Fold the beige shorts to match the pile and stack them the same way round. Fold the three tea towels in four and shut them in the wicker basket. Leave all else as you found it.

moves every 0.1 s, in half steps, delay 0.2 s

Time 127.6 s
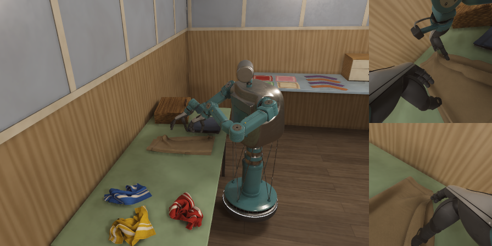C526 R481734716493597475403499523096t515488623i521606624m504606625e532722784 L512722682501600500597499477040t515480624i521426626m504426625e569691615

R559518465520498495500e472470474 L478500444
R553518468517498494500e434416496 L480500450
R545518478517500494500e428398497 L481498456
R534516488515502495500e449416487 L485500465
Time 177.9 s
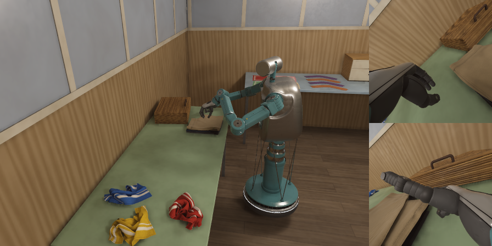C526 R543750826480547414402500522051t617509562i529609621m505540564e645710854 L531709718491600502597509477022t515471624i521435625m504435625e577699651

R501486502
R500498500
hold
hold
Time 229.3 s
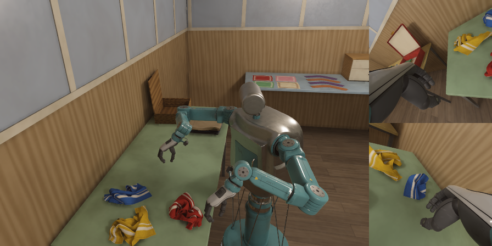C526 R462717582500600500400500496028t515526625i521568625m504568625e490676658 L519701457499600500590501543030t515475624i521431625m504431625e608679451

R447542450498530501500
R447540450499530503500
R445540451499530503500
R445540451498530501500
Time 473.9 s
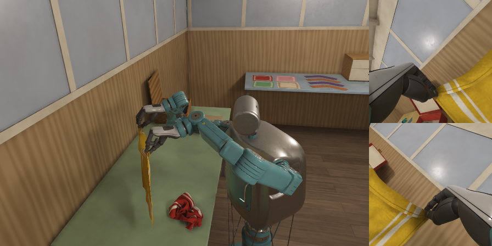C526 R440639541444581485421442479000t515546622i521556626m502551624e476666604 L455637482443581486578559521000t515461625i517448626m506455563e543628435

hold
hold
hold
hold
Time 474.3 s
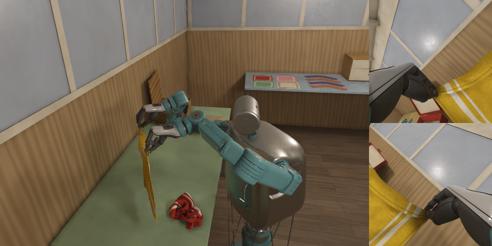C526 R440639541444581485421442480000t515546622i521556626m503551624e476665604 L455636482443581486578559521000t515461625i517448626m506455563e543628435

hold
hold
hold
hold
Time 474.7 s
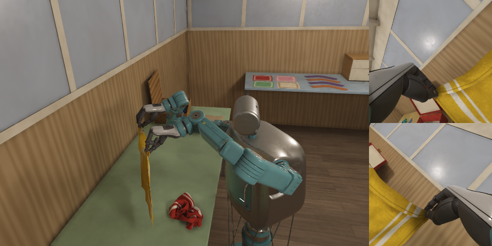C526 R440639541444581485421442480000t515546622i521556626m503551624e476665604 L455637482443581485578559521000t515461625i517448626m506455563e543628435

hold
hold
hold
hold
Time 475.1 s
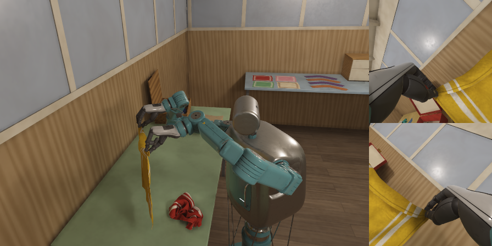C526 R440639541444581485421442480000t515546622i521556626m503551624e476665604 L455637482443581485578559521000t515461625i517448626m506455563e543628435

hold
hold
hold
hold
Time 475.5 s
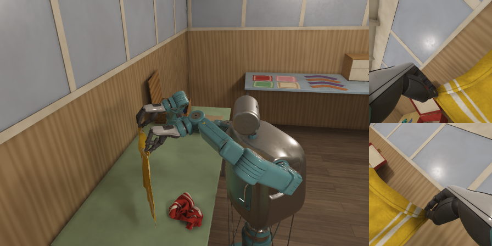C526 R440639541444581485421442480000t515546622i521556626m503551624e476665604 L455637482443581485578559521000t515461625i517448626m506455563e543628435

hold
hold
hold
hold
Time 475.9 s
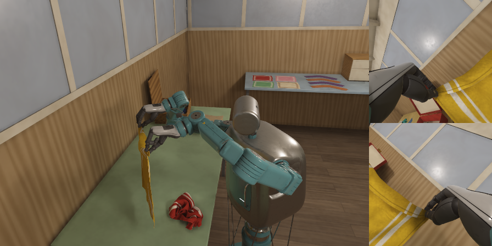C526 R440639541444581485421442480000t515546622i521556626m503551624e476665604 L455637482443581485578559521000t515461625i517448626m506455563e543628435

hold
hold
R506498499 L505500497
R513498496 L511500495500502500500
R524498491499502503500e502484499 L518498491498504501500e516496483
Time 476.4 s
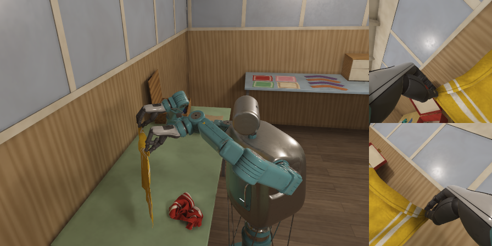C526 R440639541444581485421442480000t515546622i521556626m503551624e476665604 L455637482443581485578559521000t515461625i517448626m506455563e543628435

R531498490499504503500e504472505 L523500489498504501500e522494481
R533498491500506500500e505468506 L525498488500504500500
R533500491e507466505 L525498488500504500500
R532498489500504500500e507466505 L525498488500504500500
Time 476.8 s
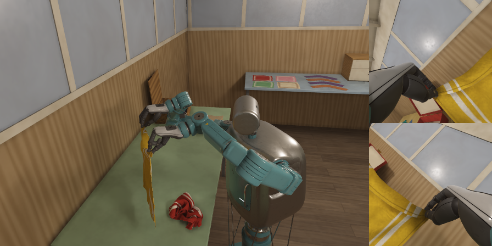C526 R444638540442581486422441481000t515546622i521556626m502551624e476662604 L458637480442581486578559519000t515461625i517448626m506455563e546627432

R532498489e508466503 L525500488500504500500
R532498489500504500500e505466497 L523500489500504500500
R532498489500504500500e508466498 L523498489500504500500i508539476
R532498489500504500500e508466494 L525498488
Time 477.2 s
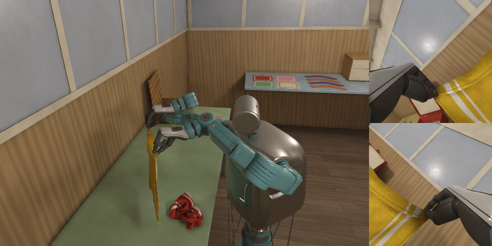C526 R450638538442581487421441483000t515546622i521556626m502551624e478655605 L463636478442580488579559517000t515461625i517448626m506455563e551627427

R533496491e511464495 L525498488500504500500
R533498491500504500500e513462498 L525498488500504500500
R532500489e518456500 L523498489500504500500
R532498489500504500500e522450500 L523498489500504500500
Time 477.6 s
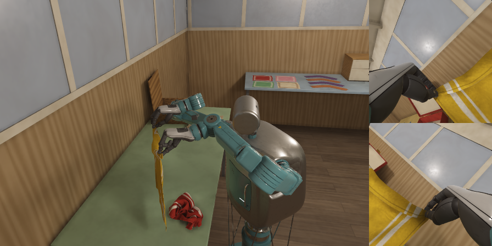C526 R458638536442580489421441486000t515546622i521556626m502551624e480648604 L469636475441580489579560514000t515461625i517448626m506455563e555628423

R532498489500504500500e524450499 L525498488500504500500
R533498491501504502500e523454498 L525498488500504500500
R532498489e524456495 L523500489498504501500
R531498490500504500500e524458491 L523500489498504501500
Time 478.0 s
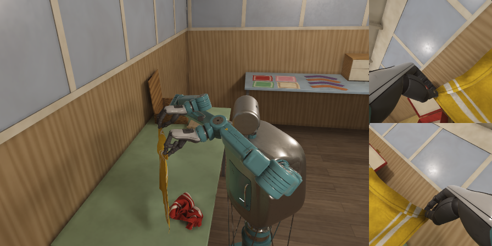C526 R465638534441580491421440488000t515546622i521556626m502551624e484637604 L474636473441580491579560512000t515461625i517448626m506455563e559630419

R533498491e527458491 L525498488500504500500
R533498491500504500500e528460489 L524498486
R532498489500504500500e527460487 L524498486500504500500
R532500489500504500500e528462484 L523500489
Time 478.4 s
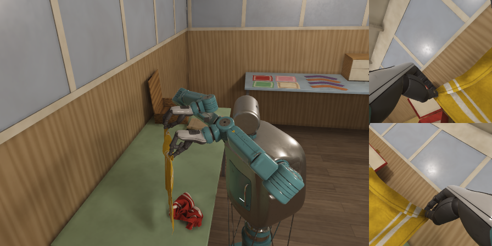C526 R472637532440580493421440490000t515546622i521556626m502551624e490628602 L479635470440580493579560509000t515461625i517448626m506455563e564631415

R532498489498504501500e529464486 L523500489500504500500
R533498491500504500500e528466484 L525498488500504500500
R532498489500504500500e530468483 L525498488501504502500
R532498489500504500500e530470483 L525498488501504502500
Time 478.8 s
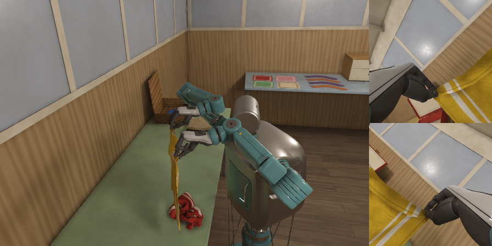C526 R479637529439579494421439493000t515546622i521556626m502551624e496620600 L484635468440580494579560507000t515461625i517448626m506455563e569633412

R532498489500504500500e532470483 L523498489500504500500
R532498489e532470483 L523498489498504501500
R533498491500504500500e532474483 L523500489498504501500
R533500491501504502500e531476481 L525500488500504500500
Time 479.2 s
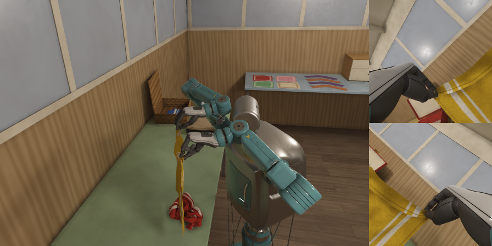C526 R486637527439579496421439495000t515546622i521556626m502551624e502613596 L490635465439579496579561505000t515461625i517448626m506455563e574636408

R531500490501504502500e531478481 L523498487
R523498491e523484487 L520498490500504500500
R513498496e514490493 L514500493
hold
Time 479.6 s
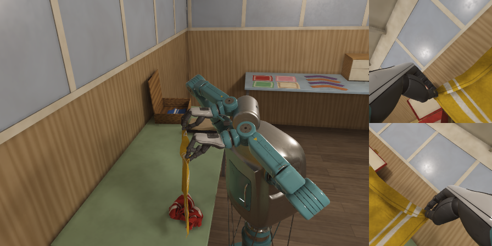C526 R493636525438579498422438497000t515546622i521556626m502551624e509608592 L495634463439579497579561503000t515461625i517448626m506455563e579638406

hold
L500500500
R500500500
hold
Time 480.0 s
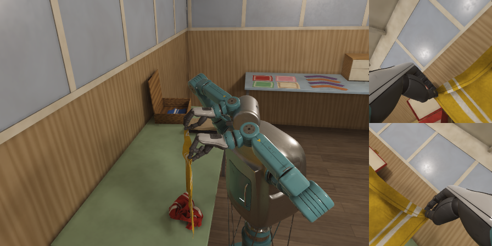C526 R494636525438579498421438497000t515546622i521556626m502551624e511607591 L497634462439579498579561502000t515461625i517448626m506455563e581639405

B498498499
B495492497
B491485495
B486478492
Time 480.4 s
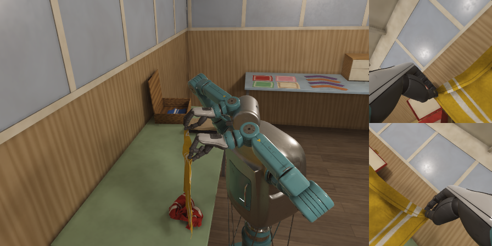C526 R494636525438579498421438497000t515546622i521556626m502551624e511607592 L497635462439579498579561502000t515461625i517448626m506455563e582639405

B481472489
B477465487
B474460486
B471455484
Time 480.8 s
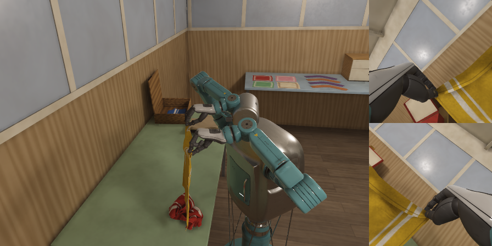C526 R496636538438579500421438499000t515546622i521556626m502551624e515607604 L497635475439579500579561500000t515461625i517448626m506455563e581639416

B468451482
B466448480
B464446479
B463444479
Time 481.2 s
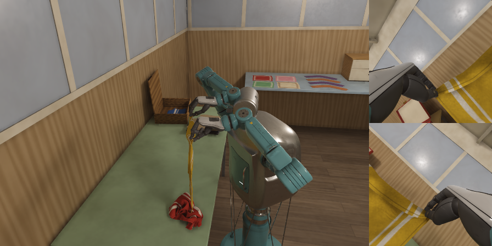C526 R502636566438579503421438503000t515546622i521556626m502551624e524607631 L500635503439579503579561496000t515461625i517448626m506455563e580639440

B462443479
B462444479
B464445480
B465447480
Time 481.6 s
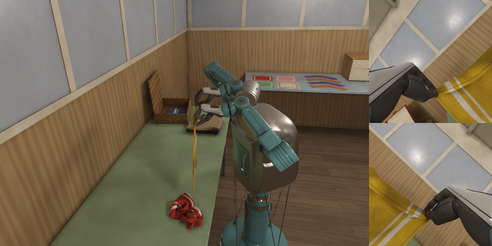C526 R511636601439579507422438508000t515547622i521556626m502551624e537607664 L505634538439579507578561491000t515461625i517448626m506455563e581639470

B467450481
B470454483
B473459485
B476464486
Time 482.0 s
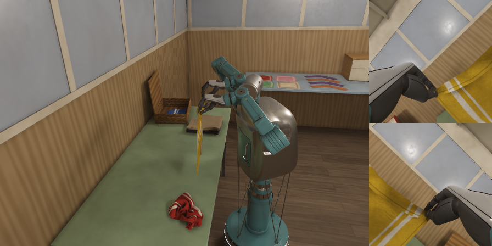C526 R522636634439579511422438513000t515547622i521556626m502551624e552607695 L512634572440579510578561486000t515461625i517448626m506455563e584639499

B480469488
B484475491
B489482494
R498500496500502500500 B493490496
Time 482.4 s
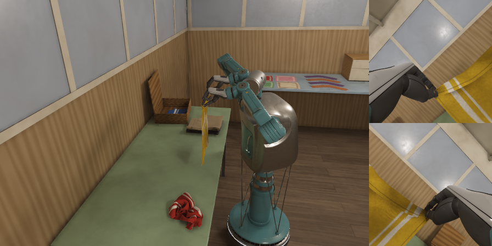C526 R531636656440579513423438517000t515547622i521556626m502551624e564607716 L519634595440579513577561482000t515461625i517448626m506455563e586639518

hold
R500500496
hold
hold
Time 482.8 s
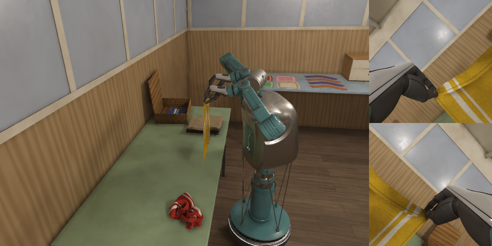C526 R534636663440579514424438518000t515547622i521556626m502551624e567607722 L521634602440579514577561481000t515461625i517448626m506455563e588639525

hold
hold
hold
hold
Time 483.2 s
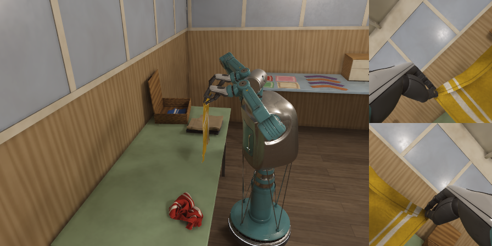C526 R534636663440579514424438518000t515547622i521556626m502551624e567607722 L520634601440579514577561481000t515461625i517448626m506455563e588639524

hold
hold
hold
hold
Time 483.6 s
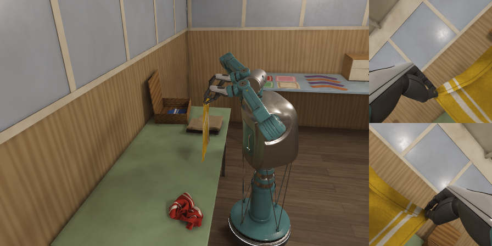C526 R534636663440579514424438518000t515547622i521556626m502551624e567607722 L521634601440579514577561481000t515461625i517448626m506455563e588639524

hold
hold
hold
hold
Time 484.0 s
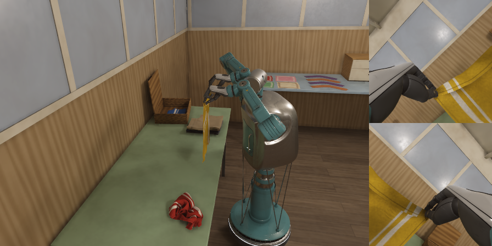C526 R534636663440579514424438518000t515547622i521556626m502551624e567607722 L521634601440579514577561481000t515461625i517448626m506455563e588639524

hold
hold
hold
hold
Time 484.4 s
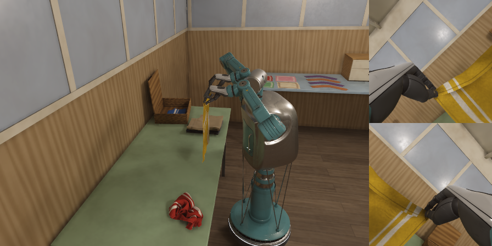C526 R534636663440579514424438518000t515547622i521556626m502551624e567607722 L521634601440579514577561481000t515461625i517448626m506455563e588639524

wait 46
R498506501499500498500 L498508501499500498500
R499516503499500494500 L496516500499500494500
R497526504497502488500 L494524501497500490500
R495530504496502487500 L492532502496502487500
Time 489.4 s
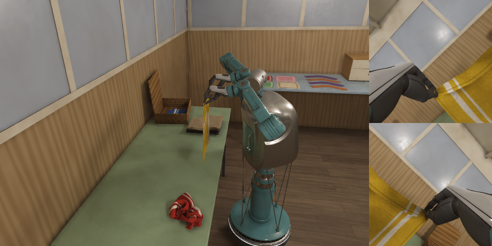C526 R534637663440579514423439518000t515547622i521556626m502551624e567607722 L520635601441579514577561481000t515461625i517448626m506455563e587639524

R495532504496500487500 L491534500498502486500
R496534506498500486500 L491534500498500486500
R496534506497502484500 L492536502498500486500
R495536504497502484500 L490536503495500485500
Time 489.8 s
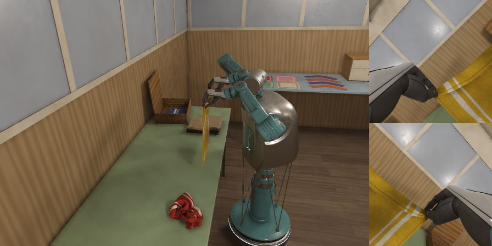C526 R534643663448584513418446520000t515547621i521556626m502551624e564609723 L519641602448585513582553479000t515461625i517448626m506455563e586640525

R495536503496500487500e498504510 L490536503496500487500
R495534503496500487500e508498512 L492536502496500487500
R495534503496500487500e501502511 L494534501498500486500
R493536503496500487500 L494534501498500486500
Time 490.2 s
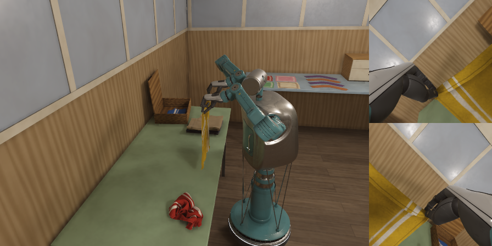C526 R533651664457590511413456522000t515547621i521556626m502551624e561611725 L517649602457590510587544478000t515461625i517448626m506455563e583641526

R490536503498500486500t505528484 L490536503497500488500
R488534503498500487500 L488534503497500488500
R484530503497500490500 L485532505497500490500
R478528506497500493500 L478530506497500490500e486498509
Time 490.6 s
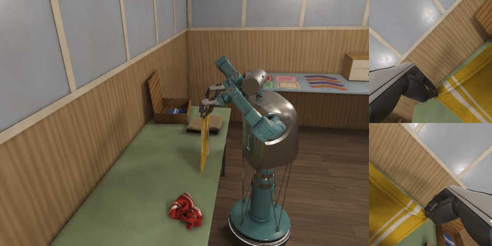C526 R532659665467594509409466523000t515547621i521556626m502551624e559613726 L516657602466594508591535477000t515461625i517448626m506455563e580642527

R475528508498500492500 L474528506498500492500
R474526506498500492500 L475526508497500495500
R474526506497500493500 L474524506497500495500
R475526508497500495500 L474526506498500492500
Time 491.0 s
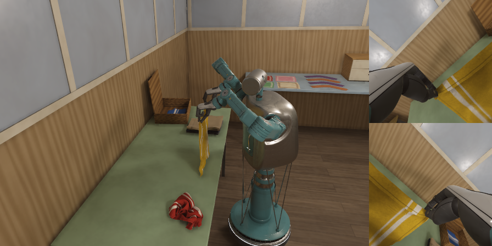C526 R528665666473596507407472523000t515548621i521556626m502551624e555617729 L512664603474596507593527477000t515461625i517448626m506455563e577642529

R475526508499500494500 L473526509498500492500
R472526507499500494500 L475526508499500494500
R472526507497500495500 L474524506499500494500
R475526508497500495500 L474526506497500495500
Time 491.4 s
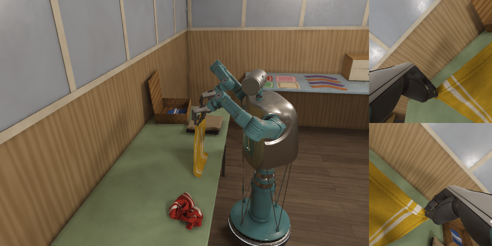C526 R523671667478597506406478524000t515548621i521556626m502551624e551622731 L507669604479598505595522477000t515461625i517448626m506455563e572643531

R475526508499500494500 L473526509497500495500
R472524507499500494500 L472526507499500494500
R472524507499500494500e493514512 L474526506499500494500
R474524506497500495500 L474526506497500495500
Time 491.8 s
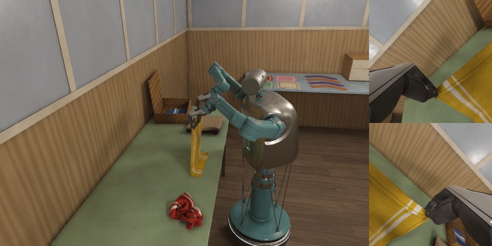C526 R517676669483598504405482524000t515548621i521556626m502552624e548626733 L501675606483598504596517476000t515461625i517448626m506455563e567645534

R475526508497500495500 L475524508497500495500
R473526509497500495500 L473524509500500496500
R472526507499500494500 L473526509500500496500
R474526506499500494500 L472526507497500495500
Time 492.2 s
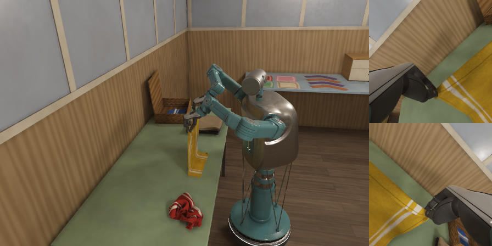C526 R512682670487599503404487524000t515548621i521556626m502552624e546630735 L496680607488599503596513476000t515461625i517447626m506455563e563647538

R474524506497500495500 L474526506497500495500
R473524509497500495500 L474524506499500494500e484502519
R473526509499500494500 L474524506499500494500
R475526508499500494500 L473524509498500496500
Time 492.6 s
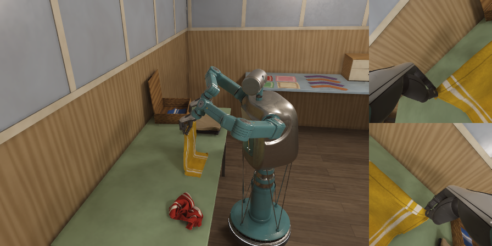C526 R506687671492600502403492524000t515548621i522557626m502552624e544635737 L490686609492600502597508476000t515461625i517447626m506455563e559649541

R474524506497500495500 L473526509498500496500
R472524507498500496500 L472526507499500494500
R472526507500500496500 L474526506499500494500
R472526507497500495500 L475526508498500496500
